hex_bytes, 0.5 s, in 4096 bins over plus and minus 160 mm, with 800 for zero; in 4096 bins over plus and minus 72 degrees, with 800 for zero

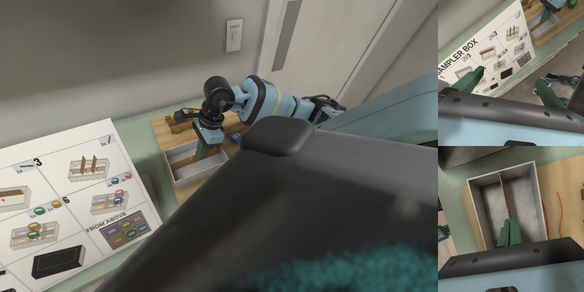R -62 420 332, -29 94 -14, -44 0 90, 1. L -284 143 -26, -2 80 61, 90 28 -34, 110. Base. Head -49 49. Camera 1375, 0 76 66, 100 0 0

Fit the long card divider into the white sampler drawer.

7DF7FD859800800800FF9800800800800800800000800800800800800
